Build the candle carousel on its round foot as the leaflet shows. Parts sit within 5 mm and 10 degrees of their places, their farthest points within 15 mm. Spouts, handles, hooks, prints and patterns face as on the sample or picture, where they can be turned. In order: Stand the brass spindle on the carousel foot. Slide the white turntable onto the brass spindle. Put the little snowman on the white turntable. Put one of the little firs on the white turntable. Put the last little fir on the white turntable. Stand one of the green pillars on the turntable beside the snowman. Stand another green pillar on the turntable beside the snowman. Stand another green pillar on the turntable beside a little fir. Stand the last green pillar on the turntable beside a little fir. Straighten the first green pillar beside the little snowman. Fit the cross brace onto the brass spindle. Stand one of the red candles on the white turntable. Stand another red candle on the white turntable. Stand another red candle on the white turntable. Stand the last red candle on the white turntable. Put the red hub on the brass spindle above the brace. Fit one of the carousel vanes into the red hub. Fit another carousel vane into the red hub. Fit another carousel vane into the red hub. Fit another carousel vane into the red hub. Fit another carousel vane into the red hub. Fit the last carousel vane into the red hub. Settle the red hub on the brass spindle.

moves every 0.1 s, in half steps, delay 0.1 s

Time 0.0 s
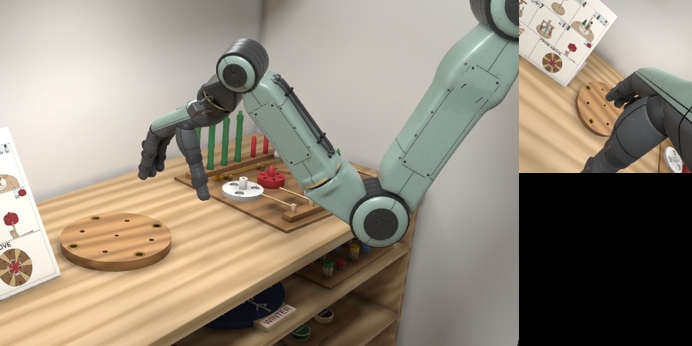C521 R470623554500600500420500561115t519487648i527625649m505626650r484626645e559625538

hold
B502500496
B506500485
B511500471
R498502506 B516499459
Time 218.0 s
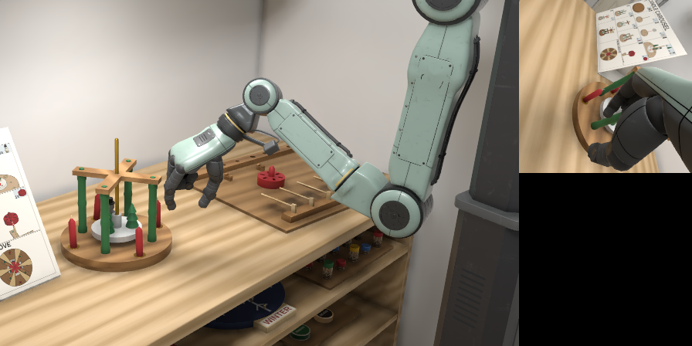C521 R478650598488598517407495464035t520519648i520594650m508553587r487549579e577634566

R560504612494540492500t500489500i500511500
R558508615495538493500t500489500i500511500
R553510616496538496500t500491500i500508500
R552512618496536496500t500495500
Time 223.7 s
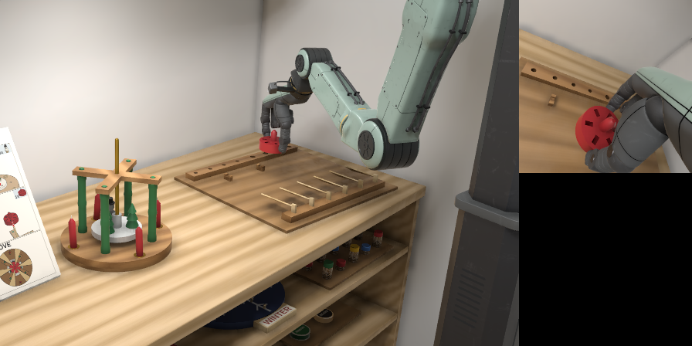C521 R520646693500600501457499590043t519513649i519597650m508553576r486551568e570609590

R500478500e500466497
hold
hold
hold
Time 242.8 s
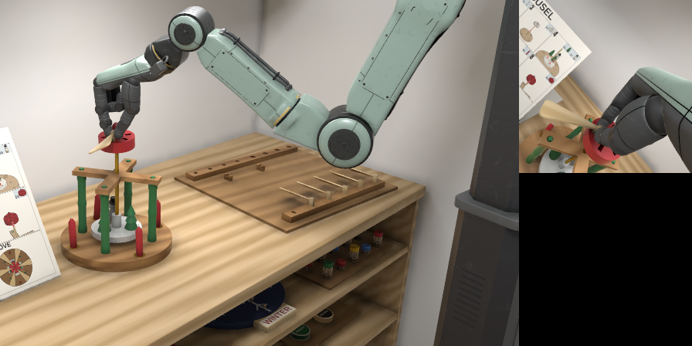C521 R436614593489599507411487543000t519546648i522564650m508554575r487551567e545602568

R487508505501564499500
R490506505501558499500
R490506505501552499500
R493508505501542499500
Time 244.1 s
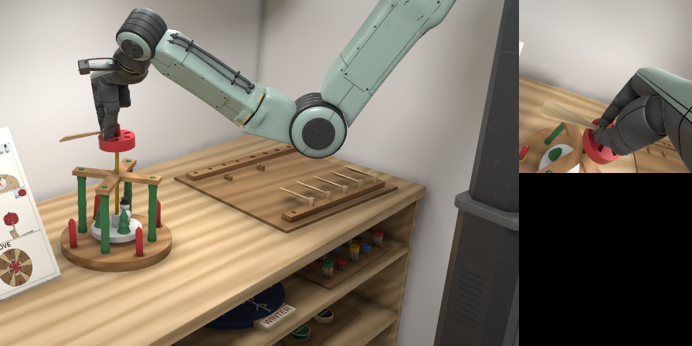C521 R433614595495599512454487588000t519546648i522564650m508554575r487551567e532596563

Rt500499500i500501500
hold
Rt500500499i500500499
Rt501499500i500501500
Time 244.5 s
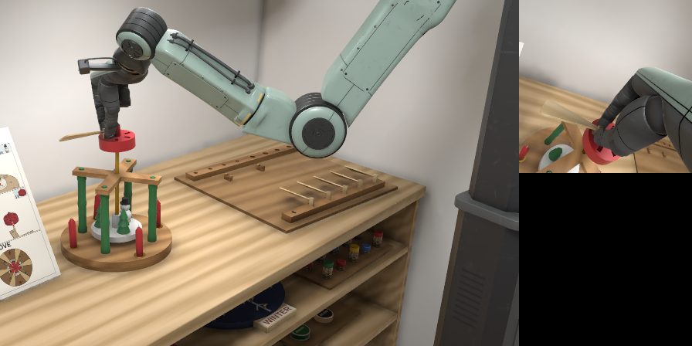C521 R433614595495599512454487588000t519543648i522567650m508554575r487551567e532596563

Rt501497500i500503500
hold
Rm500500501r500499501
Rt500501500i499502500m500499506r500498506
Rt500501500m500499505r500497508
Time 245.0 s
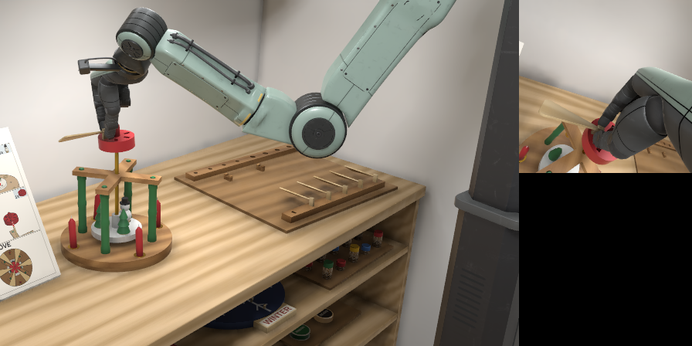C521 R433614595495599512454487588001t519541648i522569650m508554576r487551568e532596563

R499500499m500499508r500498508
R499496499m500501505r500500506
R499486499m499502505r500500504
R500474500m500500503
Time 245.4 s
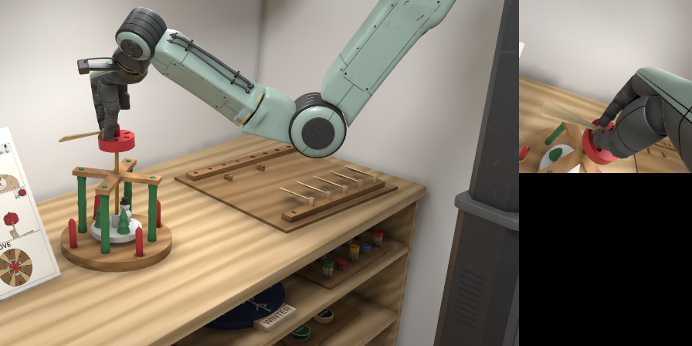C521 R433613595495599512454487588001t519542648i521570650m508553585r487548578e531596563

R500462500m500500502
R500466500m500499502
R500484500
Rm500499502
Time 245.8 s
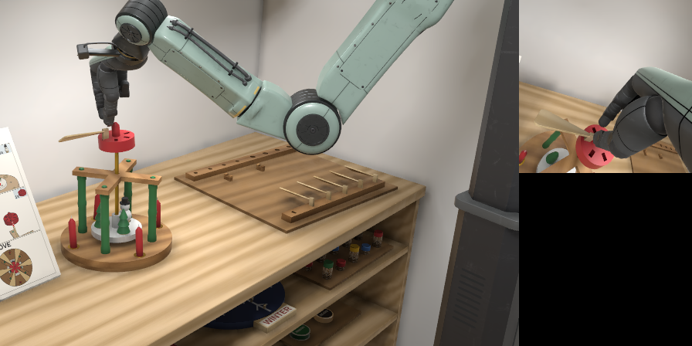C521 R432606595495599512454487588001t519542648i521570650m508553588r487548579e529594563

hold
hold
R512490505500508503500t500497500i500504500
R526486513502514507500t500493500i499507499
R551500525503524508500t500490500i499509500
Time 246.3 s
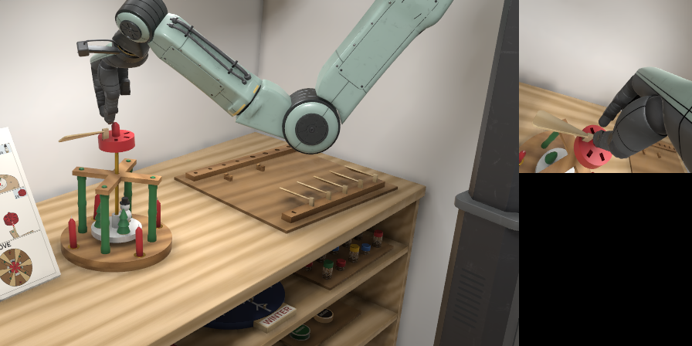C521 R434605596494599513458486590003t519540648i521572650m508553589r487548579e530595563

R575520536503536508500i499507500
R593536547503538506500
R603546553503534503500
R606554556503532500500
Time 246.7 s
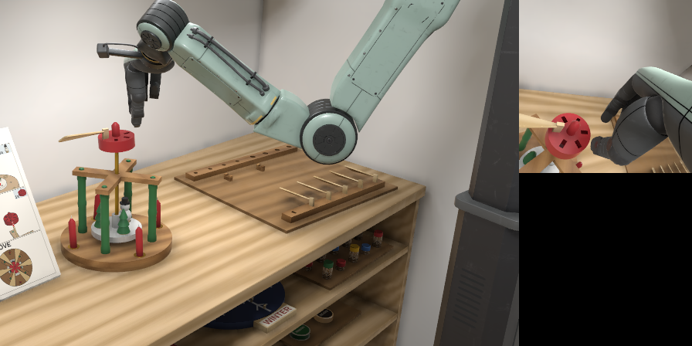C521 R451610605492598517482482597015t519532648i520580650m508553590r487548579e543602564

R606556556503530497500
R606556556501530496500
R604558555501530496500
R604558555501528496500
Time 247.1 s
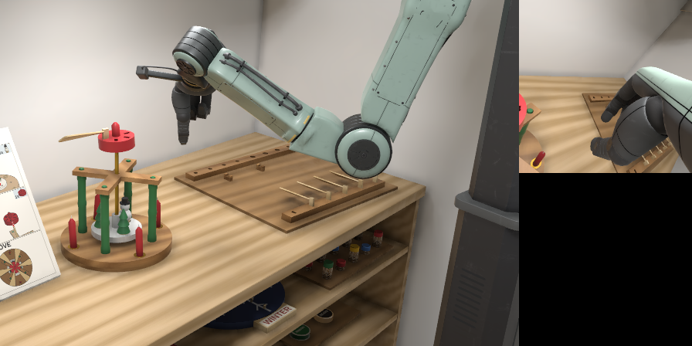C521 R475622617497598519505482598016t519531648i520580650m508553590r487548579e560607566

R604558555501528496500
R604558555501528496500
R604558555500528494500
R604558555500528494500
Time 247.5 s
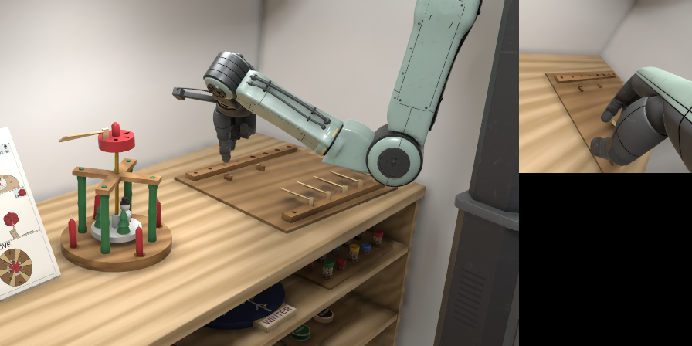C521 R499635629503598518525481595016t519531648i520580650m508553590r487548579e574609565

R604558555501530496500
R604558555498532496500
R604558555498532496500
R603558556498538496500
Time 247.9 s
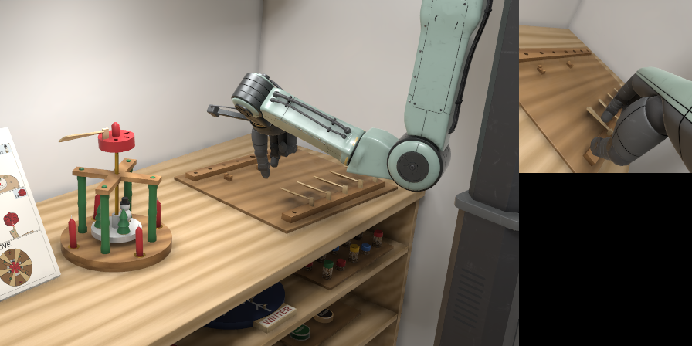C521 R522648641510598515546482587016t519531648i520580650m508553590r487548579e582609563

R597556554498544496500
R573542542497546497500
R548528528496544499500
R525520514497532500500
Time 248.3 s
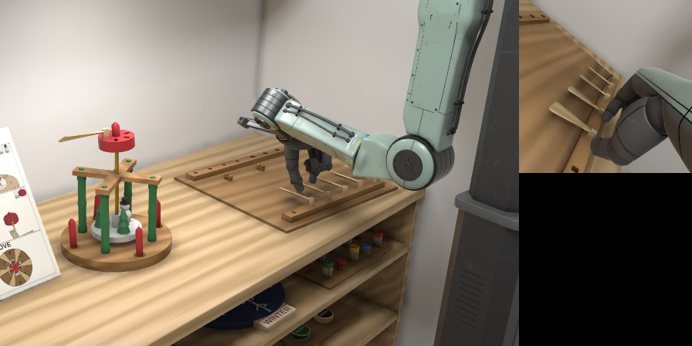C521 R541659651515599508571484568016t519531648i520580650m508553590r487548579e578609567

R510514507499520501500
R503508503501510501500
hold
R500500500
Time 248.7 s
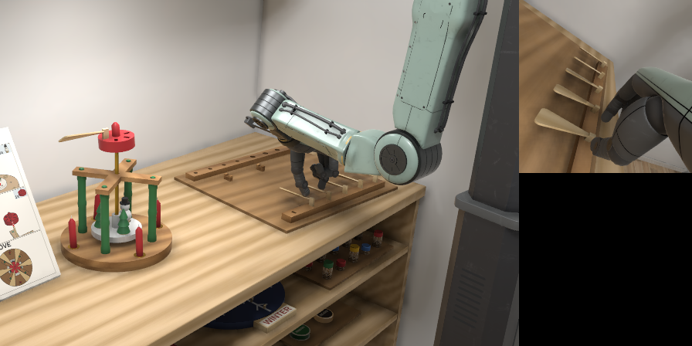C521 R543661652514599506580485558016t519531648i520580650m508553590r487548579e576609569

hold
Rt500501500i500499500
R500508500t500505500i500495500
R501516499
R501522499t500504500i500495500
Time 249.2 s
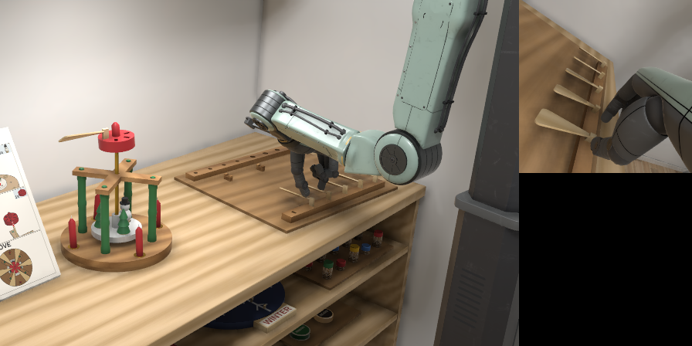C521 R544663652515599506580485558012t519534648i520578650m508553589r487548579e576609569

R501524499t500503500i501495500
R500520500t500503500i501495500
R500516500t500503500i501495500
Rt500504500i500495500
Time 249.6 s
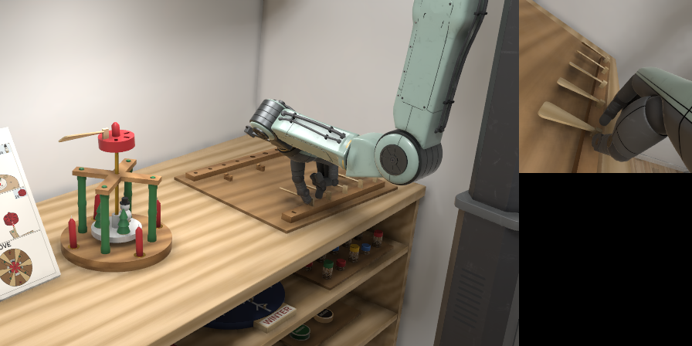C521 R544667652515599506580485558004t520538648i522572650m508553589r487548579e576609569

R500502500t500504500i500495500
Rt500504500i501495500
Rt500504500i501495500
Rt500504500i501496500
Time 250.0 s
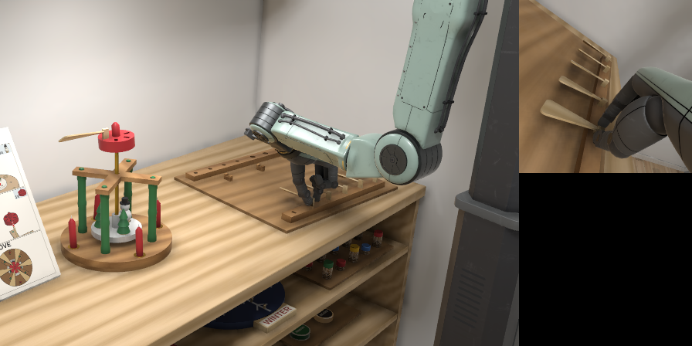C521 R544668652515599506580485558000t520543649i522566651m508553589r487548579e576609569

Rt501504499i501494498m500500499
Rt501510496i502488495m500500496r500500497
R500498500t502516494i503484493r500500496
R500490500i502485494m500500496
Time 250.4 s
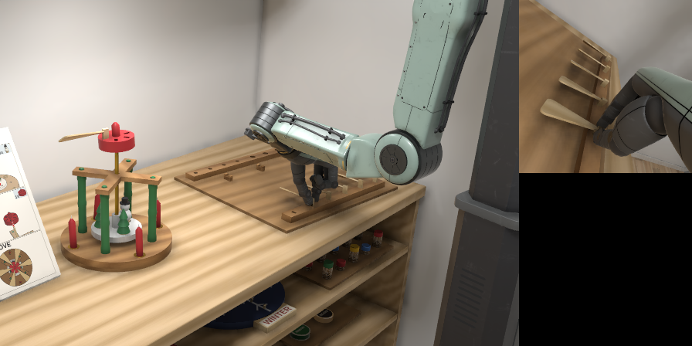C521 R544668652514599506580485558000t520544648i523564650m508553587r487548577e576609569

R500480500i502485494m500500496r500500497
R500468500m500500496r500500497
R500462500m500500496r500500497
R500476500m500500496r500501497
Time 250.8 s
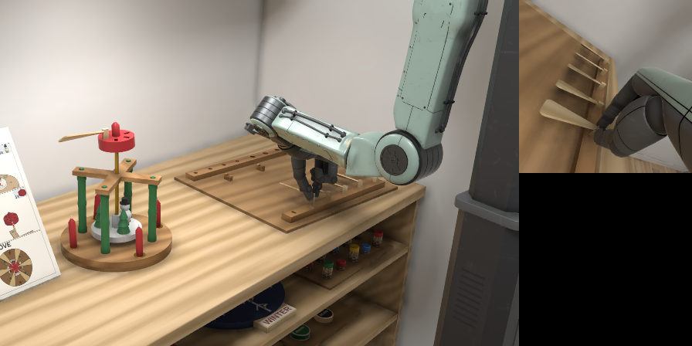C521 R544663652514599506580485558000t519544648i523564650m508553582r487548573e576609568

R500492500499500499500m500500496r500501497
hold
Rm500501497r500501497
hold
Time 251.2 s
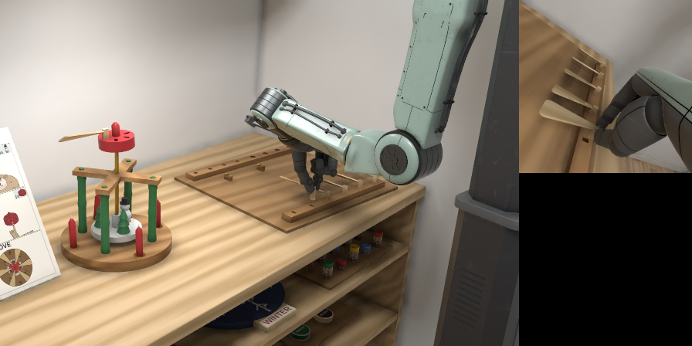C521 R544661652515599505580485558000t520544648i523564650m508553577r487549570e576609569

R499494499497492500500
R496486499494484500500t503515495r500502499
R487476494493472499500
R475468486490460499500
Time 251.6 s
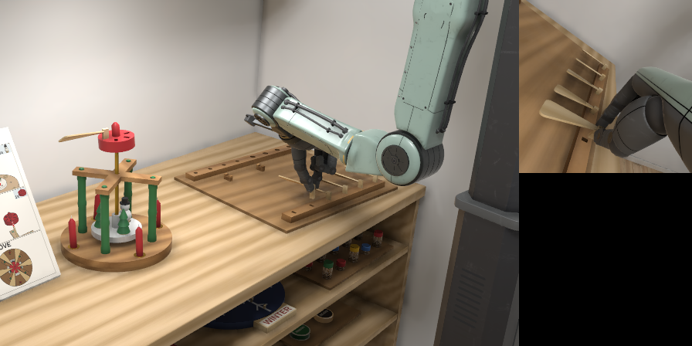C521 R543658652514599504574487565000t520544648i523564650m508554576r487551567e578609567

R461458475489452498500
R448448468490448499500
R437440462492448500500
R427434455493448499500
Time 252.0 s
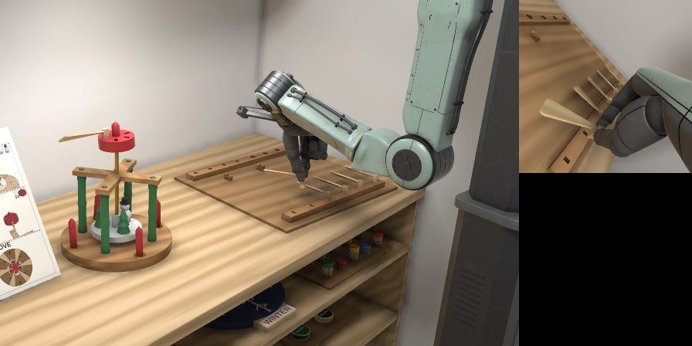C521 R533648646515599502545492589000t520544648i523564650m508554576r487552567e581609563

R418432450494446500500
R414432449494448500500
R410434445493448502500
R407438445494450503500
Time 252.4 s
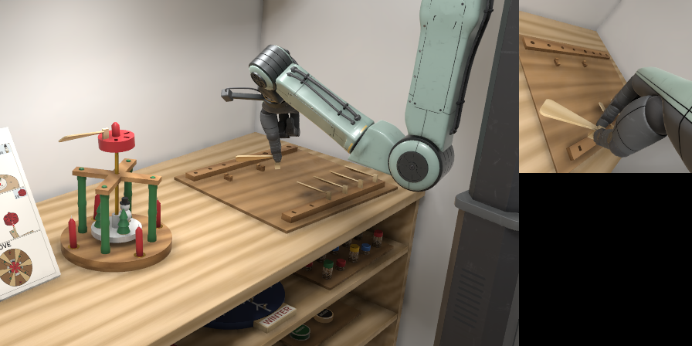C521 R515633635515599504506495600000t520544648i523564650m508554576r487552567e579609565

R404444445496450504500
R401448445496450504500
R400452444496450504500
R398456442495452506500
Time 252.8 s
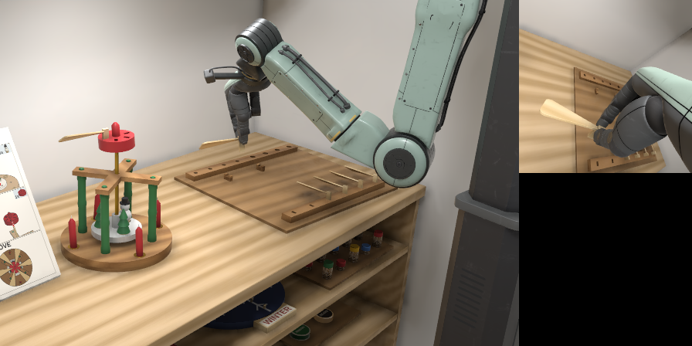C521 R494620622511599507467497594000t520544648i523564650m508554576r487552567e569608567

R395462443495450506500
R394466444495450506500
R394468444495450506500
R396470445493448507500
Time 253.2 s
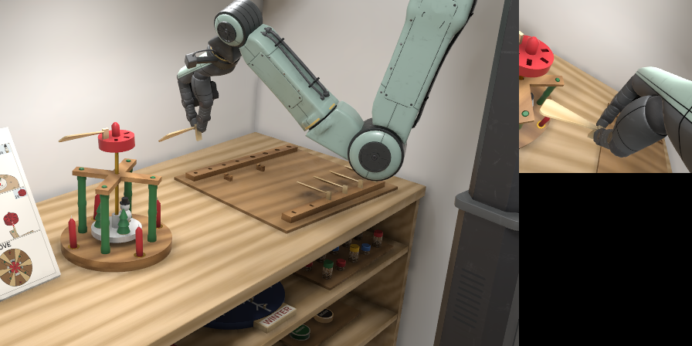C521 R470612609505600508434498575000t520544648i523564650m508554576r487552567e556606569

R400474449493446507500
R404480453495446509500t504515495
R417486460493448510500
R432490468493448510500
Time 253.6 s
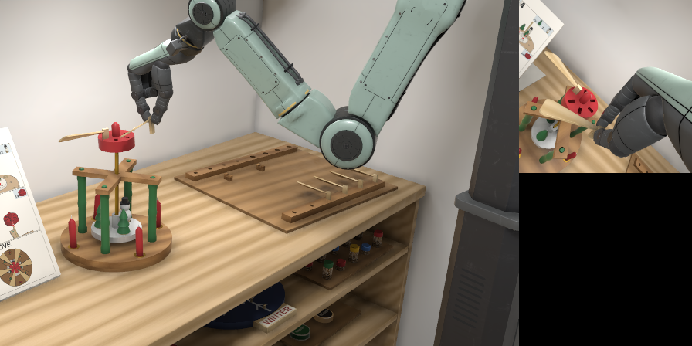C521 R449607598499600505410496543000t520544648i523564650m508554576r487552567e545602572

R451498480493450510500
R468504490495456512500
R483512495496468510500
R490514499498480509500
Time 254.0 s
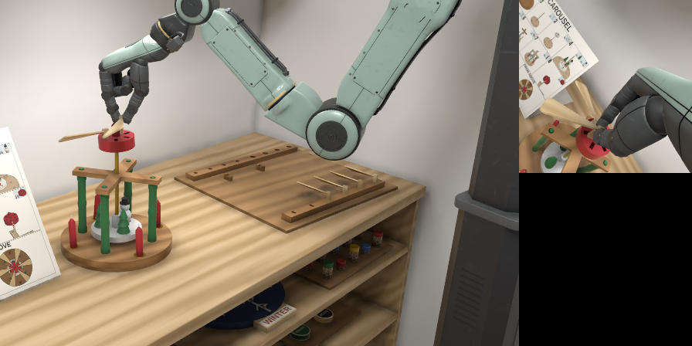C521 R439607594491600501401491509000t521544648i523564650m508554576r487552567e543601575

R494510500
R499504499499498501500
hold
hold
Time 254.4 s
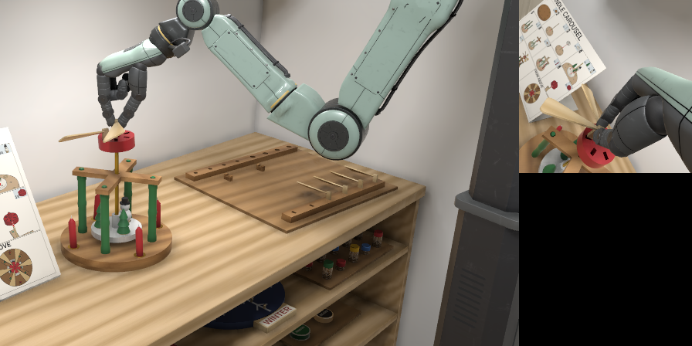C521 R438608593488599499401488502000t521544648i523564650m508554576r487552567e544601575

R499502499504498496500
R496502496508494491500
R493502496509494490500
R493502496510496492500
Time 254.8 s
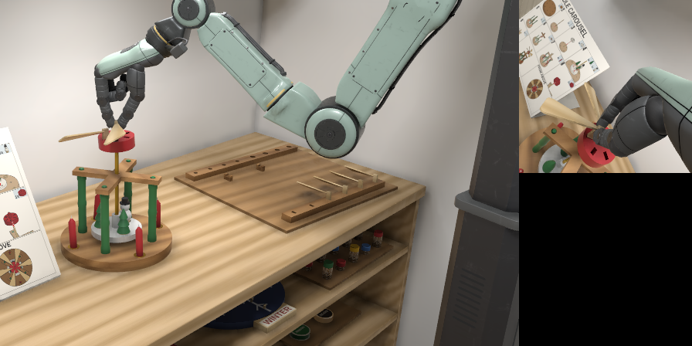C521 R437609593493600504400493499000t521544648i523564650m508554576r487552567e540600575

R496502496
R500502497501498499500
R501504501
R501508501
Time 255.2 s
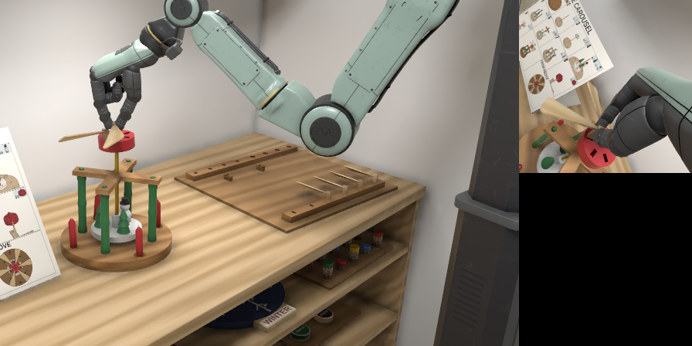C521 R436610592495600506400495497000t521544648i523564650m508554576r487552567e539599575

hold
R500502500
R500502500
hold
hold
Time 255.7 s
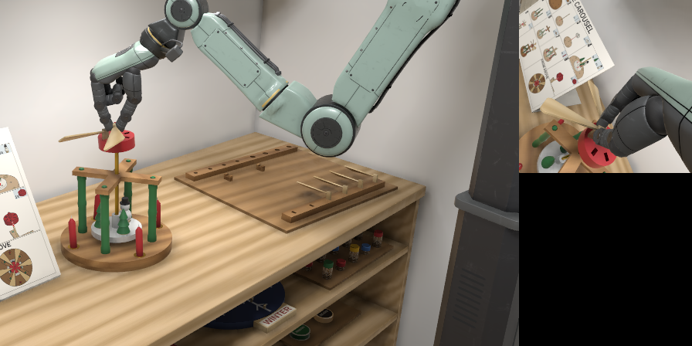C521 R436610593495600506400495497000t521544648i523564650m508554576r487552567e540599575

R504508501502500507500t505523491i503478490
R508512500501500514500t505525490i504476489
R508514500
R504518501500500503500
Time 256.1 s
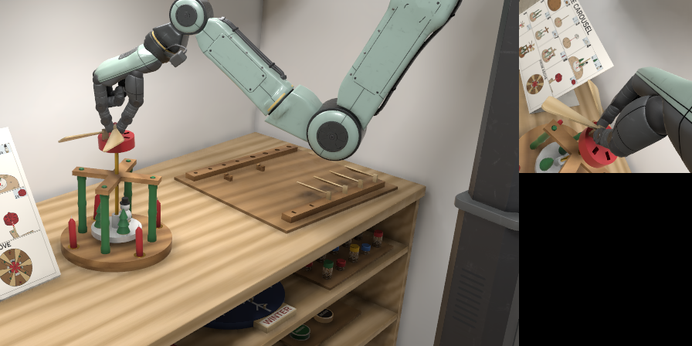C521 R437612592489599507401489497000t520545648i522563650m508554576r487552567e545602574

R499522501
R497524503
R499522501
R500518500
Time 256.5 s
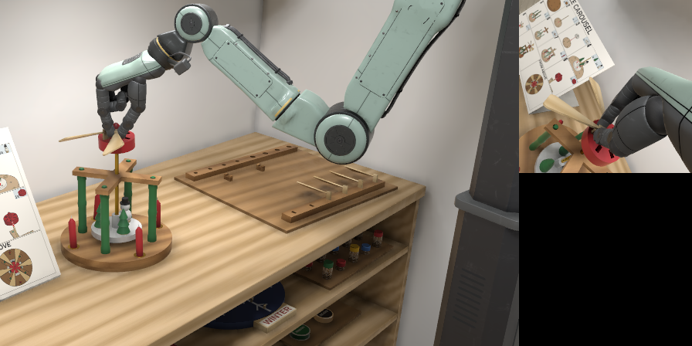C521 R437614593488599507401488497000t521545648i522564650m508554576r487552567e546602573

R501518501
R500516503499502499500
R499512504493502496500
R500508506487502496500
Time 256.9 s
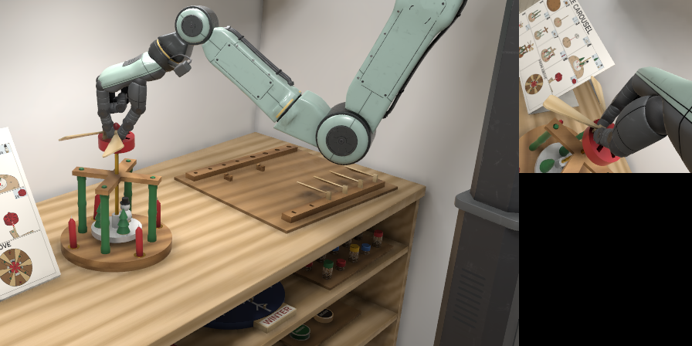C521 R437614593488599506401488498000t520545648i522564650m508554576r487552567e546602574

R499506504491510498500
R496506502499524499500
R494508500500536500500
R492508500500546500500
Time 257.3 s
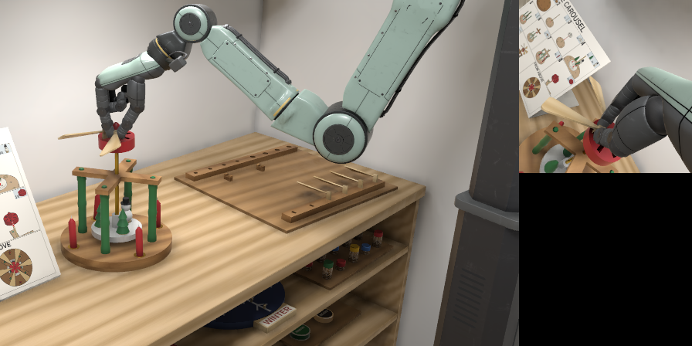C521 R437614593489599503401489511000t520545648i522564650m508554576r487552567e546602573

R490508502499556499500
R489508503499562499500
R489508503501564499500
R489508506501564499500
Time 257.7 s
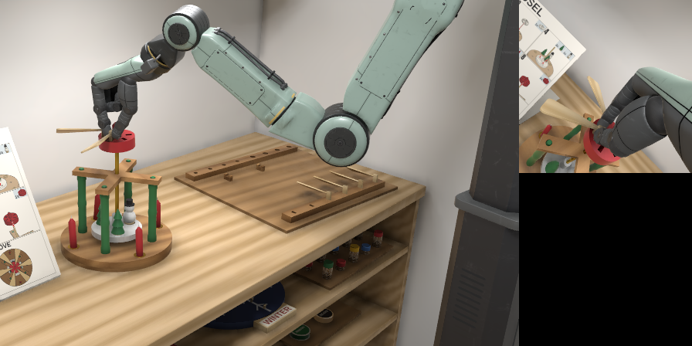C521 R435614594491599506415489551000t520545648i522564650m508554576r487552567e542601568

R490508505501560499500
R492508506501552499500
R495508506501542499500
R497506506501532499500
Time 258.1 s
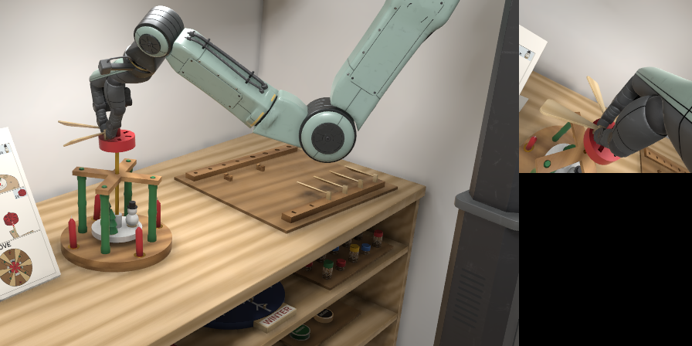C521 R433614595494599509443489581000t520545648i522564650m508554576r487552567e534597565

R499502504
R499498501499506499500
R500498500
R500498500500500500500
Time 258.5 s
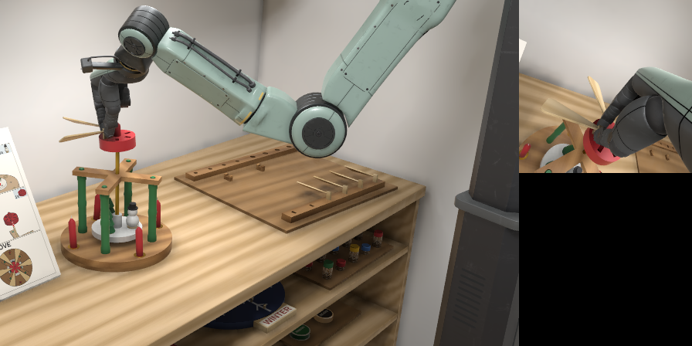C521 R433614596496599509452490587000t520545648i522564650m508554576r487552567e532596564

hold
hold
R500500500t502512496i502487495
Rt499500500i500499500
